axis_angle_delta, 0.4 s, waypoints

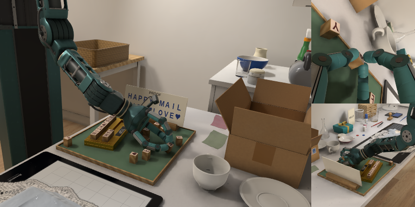R 539 92 44, 93 16 -34, 31 -82 47, 13, tips 0 -17 152, 8 5 149, -15 9 152. Base. Camera 923 -443 399, -60 72 -35, 75 65 8

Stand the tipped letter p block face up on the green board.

position: 0.0 0.1 -0.4; rotation: 0.12 0.86 0.49 0.2; gripper: 0.0; thumb: 0.0 0.6 -0.2; index: 0.1 0.0 0.0; middle: 0.9 -0.5 -0.4
base: 0.0 0.0 0.0
